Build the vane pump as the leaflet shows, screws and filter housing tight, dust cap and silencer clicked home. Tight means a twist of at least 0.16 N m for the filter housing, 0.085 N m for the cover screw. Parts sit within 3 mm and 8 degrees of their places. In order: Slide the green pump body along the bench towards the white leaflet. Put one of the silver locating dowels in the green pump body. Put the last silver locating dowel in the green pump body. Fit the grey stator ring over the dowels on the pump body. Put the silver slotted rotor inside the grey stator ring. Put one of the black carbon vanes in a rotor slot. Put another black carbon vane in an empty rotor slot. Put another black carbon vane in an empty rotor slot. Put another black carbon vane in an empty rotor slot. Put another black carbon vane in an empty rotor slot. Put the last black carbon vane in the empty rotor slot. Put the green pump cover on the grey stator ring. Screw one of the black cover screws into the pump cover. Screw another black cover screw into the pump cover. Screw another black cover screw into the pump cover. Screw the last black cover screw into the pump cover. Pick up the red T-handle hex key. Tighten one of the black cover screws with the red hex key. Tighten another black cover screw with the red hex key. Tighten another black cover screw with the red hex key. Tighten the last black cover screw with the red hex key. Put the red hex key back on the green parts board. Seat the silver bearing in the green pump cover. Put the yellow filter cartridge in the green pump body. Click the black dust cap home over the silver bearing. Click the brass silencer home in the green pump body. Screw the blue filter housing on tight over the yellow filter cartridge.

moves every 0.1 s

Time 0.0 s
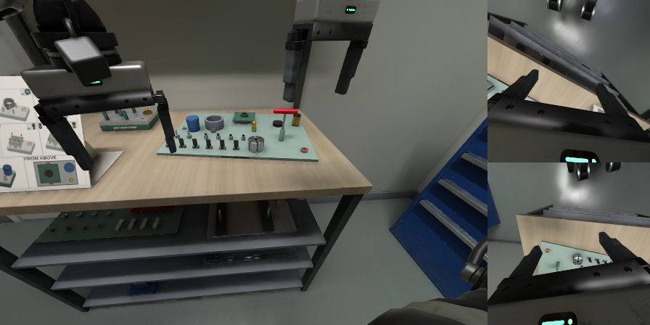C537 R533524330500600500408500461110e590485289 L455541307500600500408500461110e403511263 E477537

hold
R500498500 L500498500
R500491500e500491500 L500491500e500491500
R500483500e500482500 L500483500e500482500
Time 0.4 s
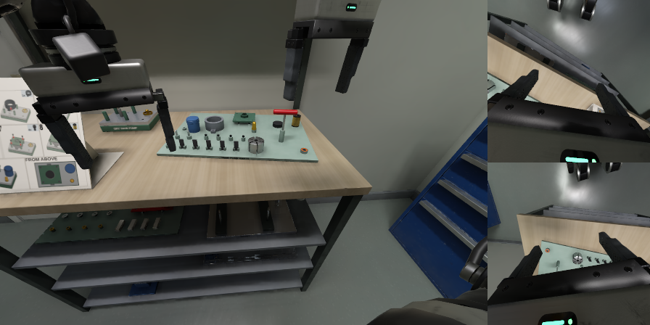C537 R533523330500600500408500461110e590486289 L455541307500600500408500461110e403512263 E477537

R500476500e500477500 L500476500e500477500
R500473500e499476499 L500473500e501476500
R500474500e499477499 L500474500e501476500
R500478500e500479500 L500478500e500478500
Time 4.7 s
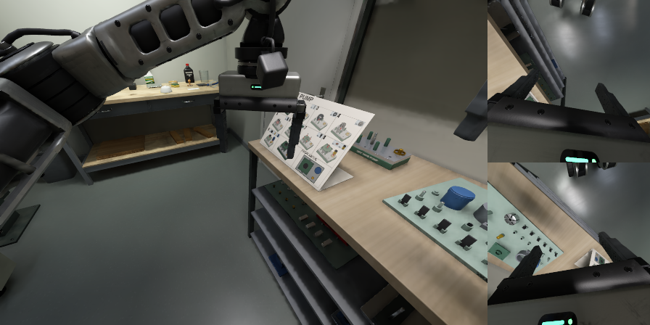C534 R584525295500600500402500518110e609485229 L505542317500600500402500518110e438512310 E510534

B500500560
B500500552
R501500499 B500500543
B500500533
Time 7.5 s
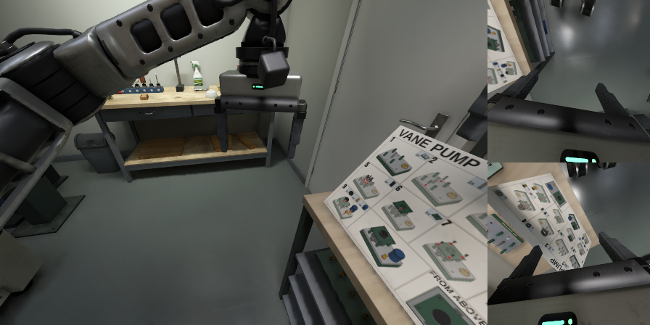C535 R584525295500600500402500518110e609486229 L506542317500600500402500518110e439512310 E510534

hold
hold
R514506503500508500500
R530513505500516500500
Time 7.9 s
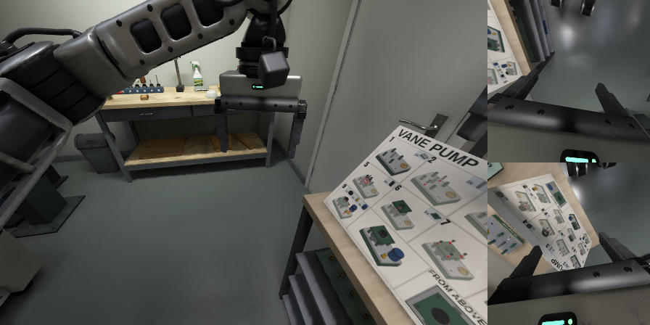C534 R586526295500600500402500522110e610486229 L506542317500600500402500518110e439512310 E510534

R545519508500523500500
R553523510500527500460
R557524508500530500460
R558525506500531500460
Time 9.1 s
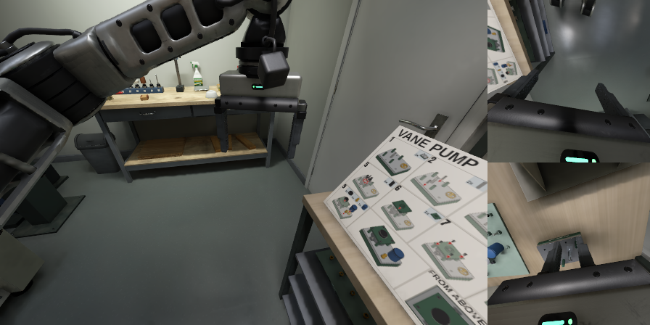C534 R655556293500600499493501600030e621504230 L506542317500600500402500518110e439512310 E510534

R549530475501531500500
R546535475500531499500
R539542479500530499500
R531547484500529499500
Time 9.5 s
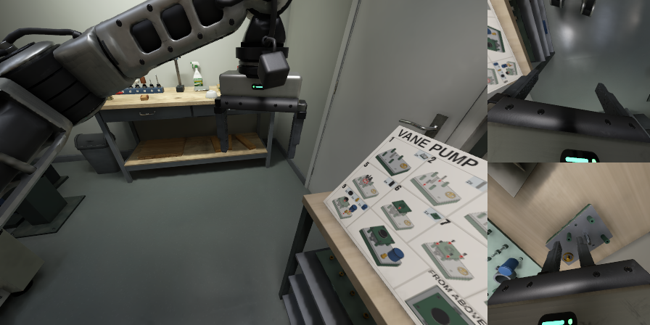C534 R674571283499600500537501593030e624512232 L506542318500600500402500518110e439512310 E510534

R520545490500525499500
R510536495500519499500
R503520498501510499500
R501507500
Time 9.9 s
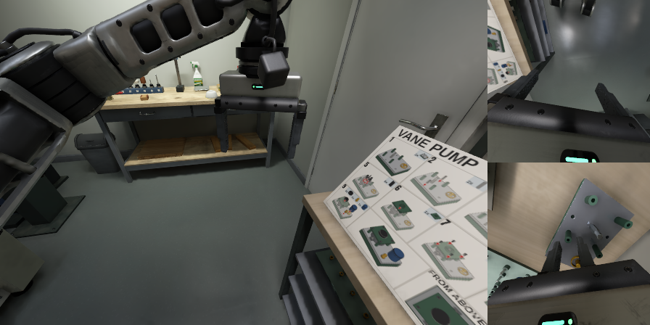C534 R680586280500600500561500579030e625519234 L506542317500600500402500518110e439512310 E510534

R500500501500500500500
hold
R500500500500500500500
hold
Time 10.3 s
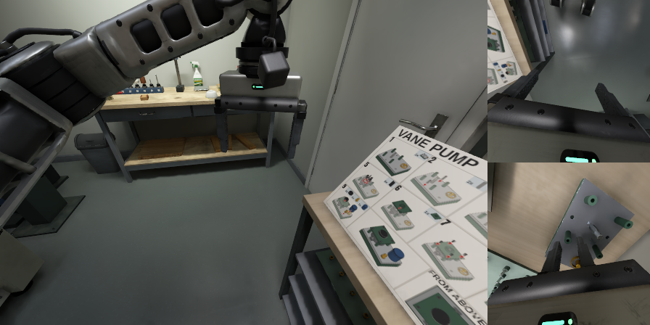C534 R680586280500600500562500579030e625519234 L506542317500600500402500518110e439512310 E510534

hold
hold
R499513500
R499525500
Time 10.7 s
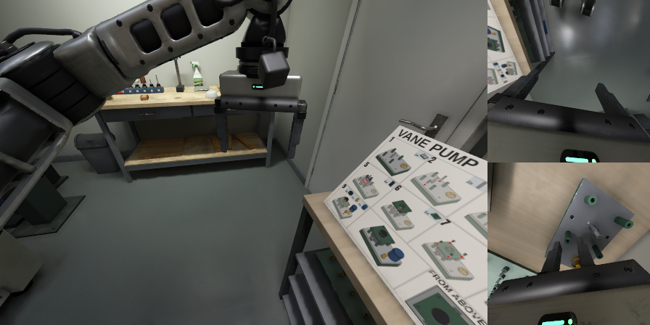C534 R680588280500600500562500579030e626519234 L506542318500600500402500518110e439512310 E510534

R500530499
R500526500
R500515500
R500505500
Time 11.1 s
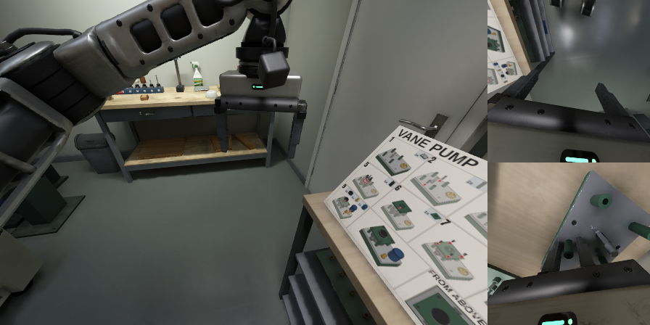C534 R679599280500600500562500579030e626523236 L506542317500600500402500518110e439512310 E510534

hold
R500500500500500500471
hold
hold
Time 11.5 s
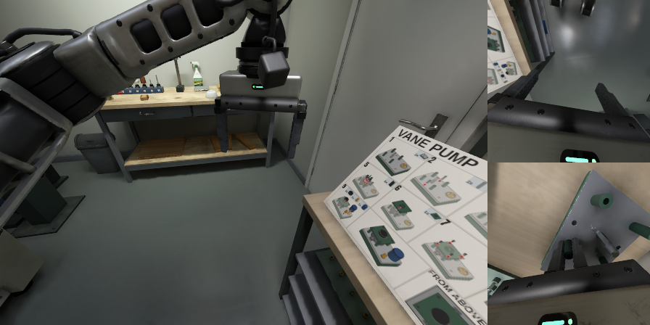C534 R680599280500600500562500579015e626523236 L506542318500600500402500518110e439512310 E510534

hold
hold
hold
R498499496
R495499492500498500500
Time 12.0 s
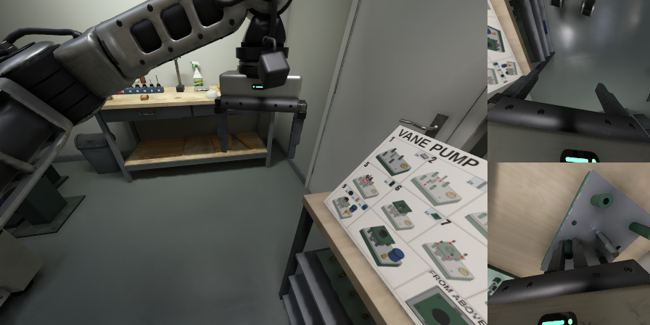C535 R679599279500600500562500579015e626523235 L506542317500600500402500518110e438512309 E510534

R491499485500497500500
R486499477500496500500e506501462
R483499471500496500500e506507453
R484499468500496500500e505521448
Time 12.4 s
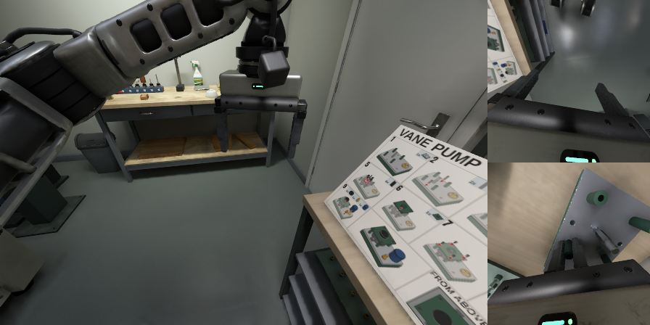C535 R674598273500600500557500582015e627523223 L506542317500600500402500518110e438512309 E510534

R486500469499497501500e503549450
R488500479500497501500e499573463 L499499497
R489500485500497500500e494577479
R487500483500497500500e491553483
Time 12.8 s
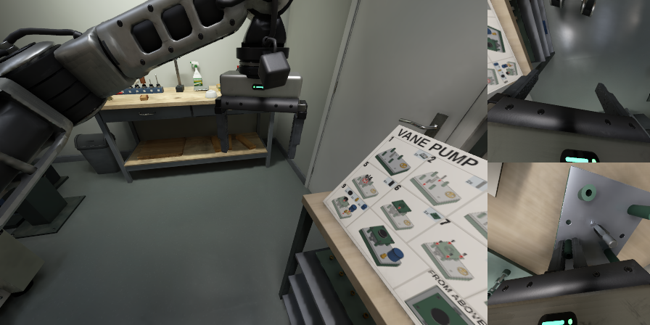C535 R670599266500600500553500585014e627545208 L506542317500600500402500518110e438512309 E510534

R485500477500497500500 L497499499
R483500472500496500500
R483500471500496500500
R483500472499496500500
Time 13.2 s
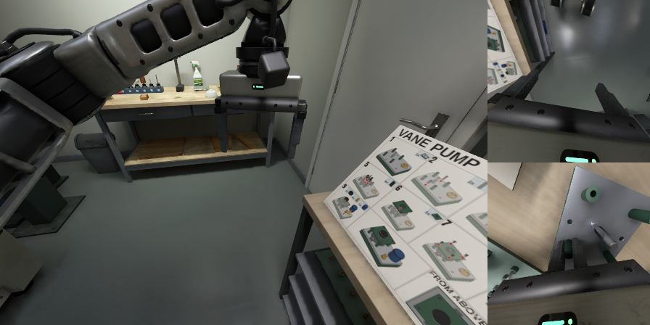C535 R665598258500600500550500587015e623556202 L506542317500600500402500518110e438512309 E510534

R483500472499497500500e488516477
R484500474e490508478
R487500478e491506481
R490500483e493506487
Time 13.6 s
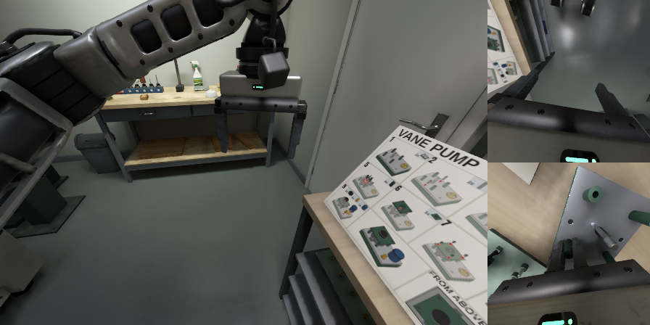C535 R661599252500600500548500588015e620560195 L506542317500600500402500518110e438512309 E510534

hold
hold
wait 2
R498500497
R500500500e502494499
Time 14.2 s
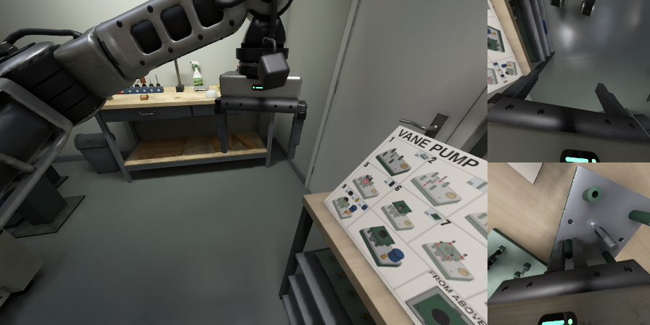C535 R661599252500600500548500588015e620560194 L506542317500600500402500518110e438512309 E510534

hold
R500500500500499500514
hold
hold
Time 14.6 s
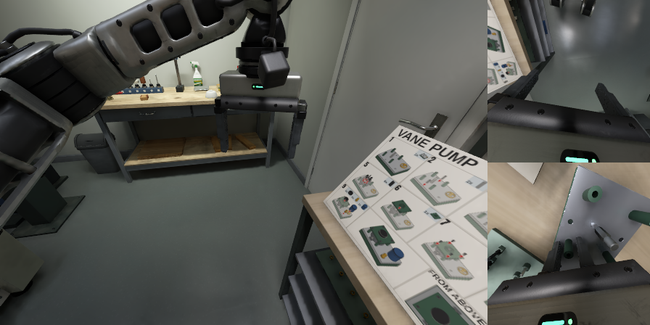C534 R661599252500600500548500588029e621558194 L506542317500600500402500518110e439512310 E510534

hold
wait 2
E498500
E484500
E456501
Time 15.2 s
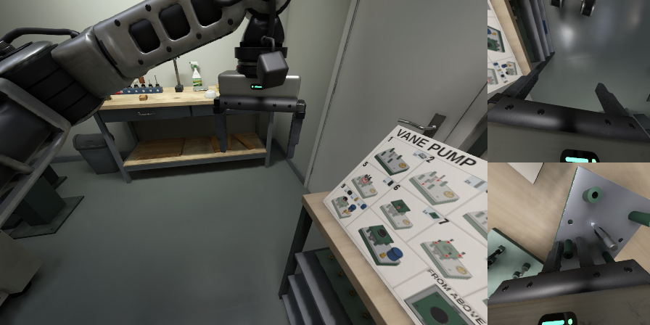C534 R661599254500600500546500589029e621558196 L505542318500600500401500517110e437512309 E509534

E422502
E390503
E367504
E356505
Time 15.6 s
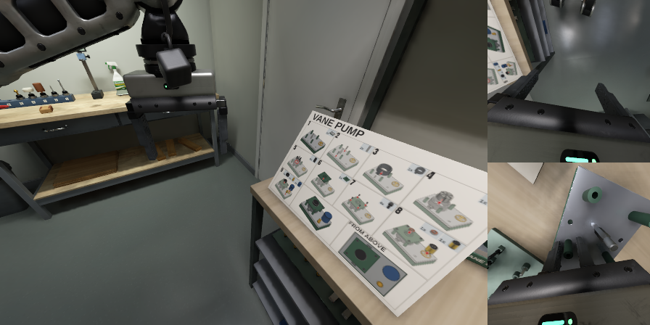C535 R638598315500600500508500600029e624558246 L469542313500600500403500477110e411512279 E486535

E358505
E374504
E401503
E437502
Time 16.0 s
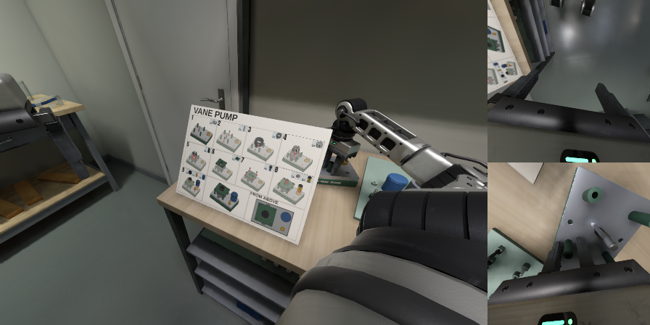C536 R570598375500600500454500589029e595558309 L428541284500600500430500429110e397511224 E454536

hold
hold
hold
hold
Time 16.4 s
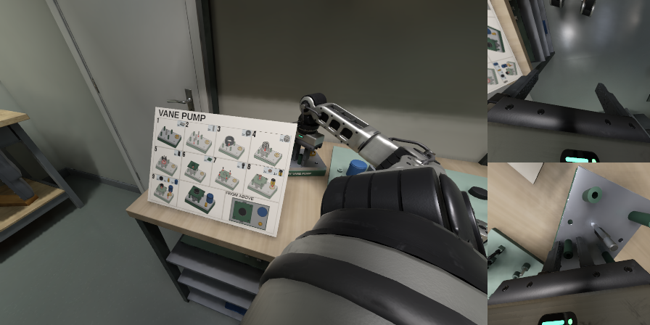C536 R553598382500600500444500583029e585558319 L422541275500600500438500421110e398511212 E448536

hold
hold
R500488500
R500476500e502486504
R500470500
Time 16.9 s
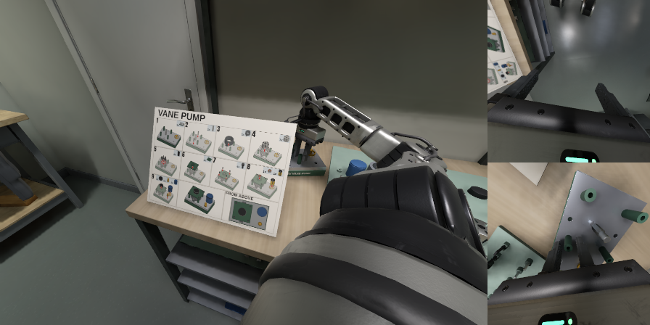C536 R553591382500600500444500583029e585555320 L422541275500600500438500421110e398511212 E448536

R502472498
R516482491500501500500e507500492
R532494482e514508480
R543503475499502500500
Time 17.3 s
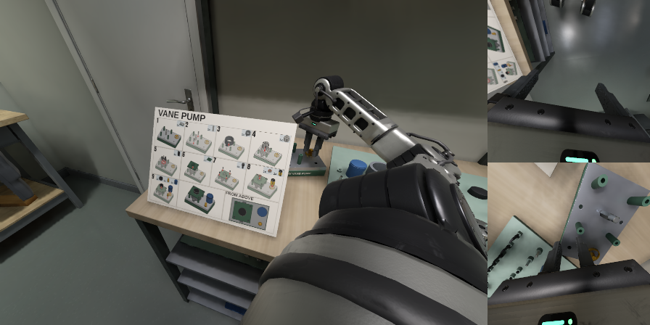C536 R562585377500600500445500584029e588555317 L422541275500600500438500421110e398511212 E448536

R546508473500502500496
R547511473500503500500
R547512473
R547513474499502499500
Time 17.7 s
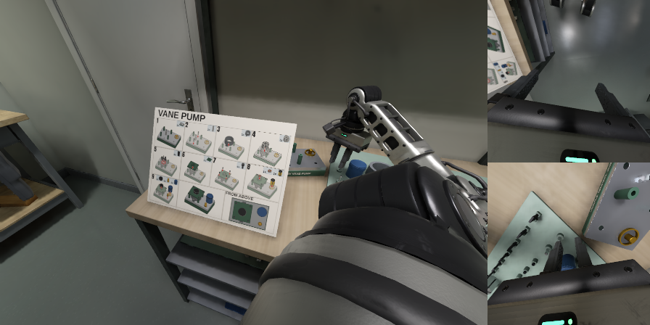C536 R581590365499600500448499585025e594563302 L422541275500600500438500421110e398511212 E448536

R545513474499502499500
R537511479500502499500
R527507484
R514504492500501500500
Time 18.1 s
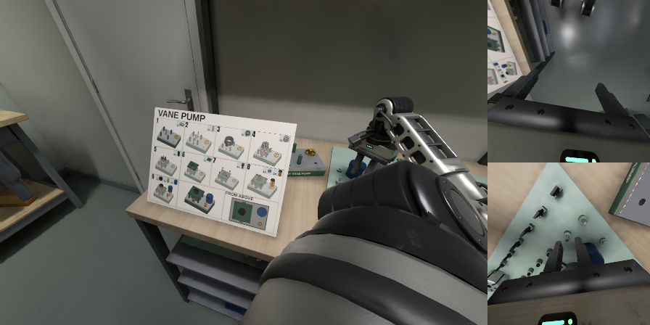C536 R596594357500600500450500587025e597565290 L422541275500600500438500421110e398511212 E448536

hold
R500500500
R500500500
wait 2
R500509500
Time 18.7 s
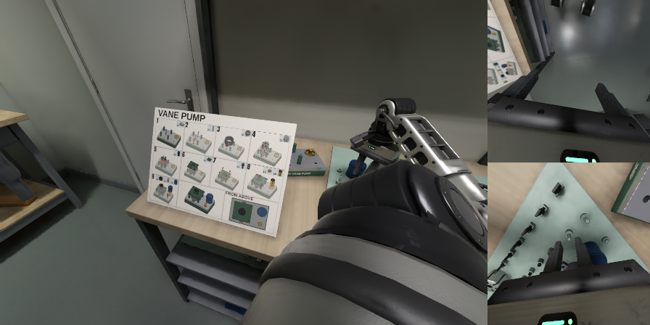C536 R596594357500600500450500587025e598565289 L422541275500600500438500421110e398511212 E448536

R499518501
R500521501
R500518500
R500511500
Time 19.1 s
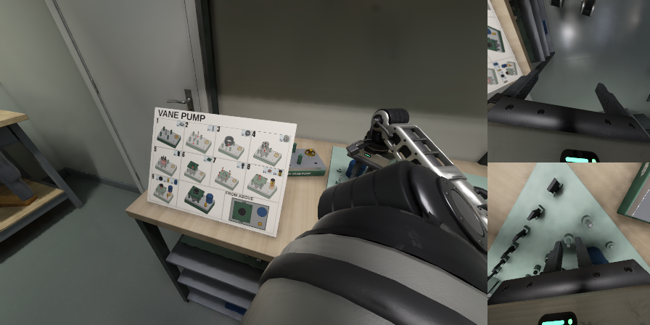C536 R596602357500600500450500587025e597567288 L422541275500600500438500421110e398511212 E448536

hold
hold
R500499500500500500476
hold
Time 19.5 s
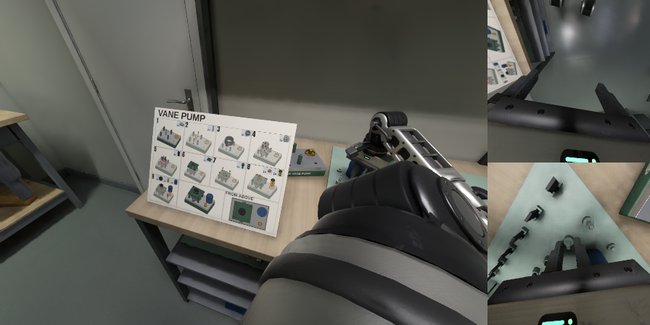C536 R596603357500600500450500587007e597567288 L422541275500600500438500421110e398511212 E448536

hold
hold
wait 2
R500486500
R497472501e501494509
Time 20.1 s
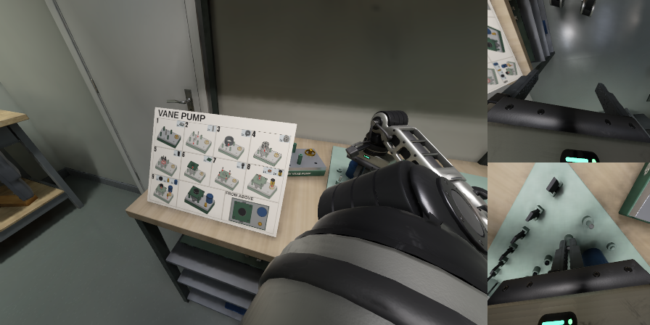C536 R596601357500600500451500587007e597567288 L422541275500600500438500421110e398511212 E448536

R482469507e498494517
R465476514e496492525
R451484521499501500500
R443489524
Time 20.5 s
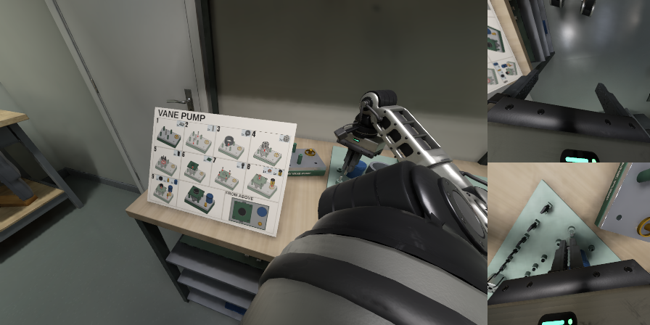C536 R583590362500600500451500587007e596563298 L422541275500600500438500421110e398511212 E448536

R439491526500501500500
R438492526501502500500
R438493526
R441497525
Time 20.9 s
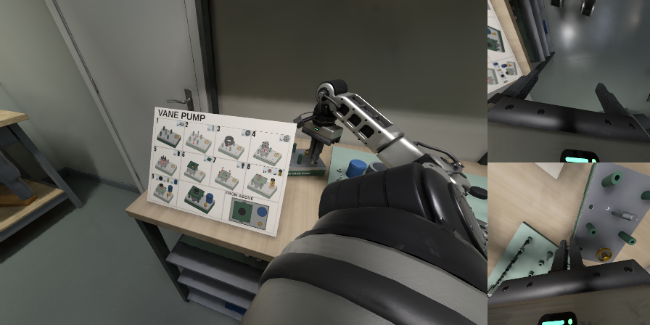C536 R557586373501600500453501588007e589557314 L422541275500600500438500421110e398511212 E448536

R455509519500501501500
R471520512
R487517505
R496507502
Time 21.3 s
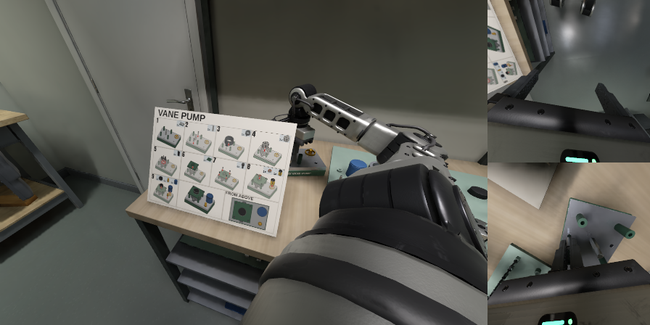C536 R543591379501600499454501589007e585551322 L422541275500600500438500421110e398511212 E448536

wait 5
R501500500
hold
hold
hold
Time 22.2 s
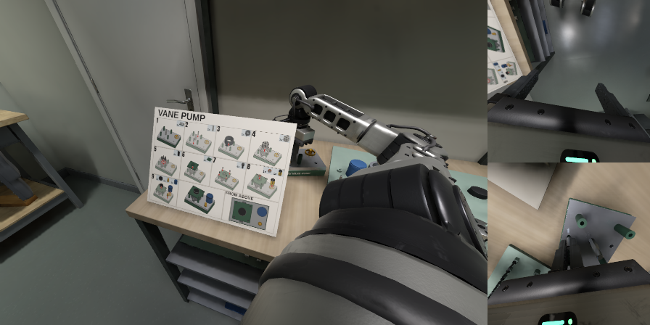C536 R544592379500600500454500589007e585551322 L422541275500600500438500421110e398511212 E448536

R500502500
R500505500501500499500
R500507500
R500507500
